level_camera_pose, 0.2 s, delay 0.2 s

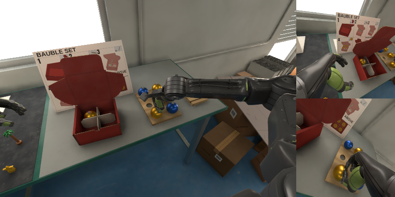R 42 470 450, 0 100 0, -31 0 95, 1, tips 18 34 106, 19 57 108, 6 44 69, -10 40 61, -21 39 55. L -428 343 293, 73 69 4, 30 -26 -92, 57, tips 15 -11 124, 23 -83 125, 7 -83 125, -10 -40 66, -22 -39 60. Base. Camera 534, 0 67 74, 100 0 0
R511618362500600500469500595001t500500500i500500500m500500500r500500500l500500500 L393586323573569504530474408057t500500500i500500500m500500500r500500500l500500500 B500500500

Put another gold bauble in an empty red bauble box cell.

R509603362500600499467501595000t500502499i501496498m500500496r500500498l500501499 L393586323573568504530474408058r500500499
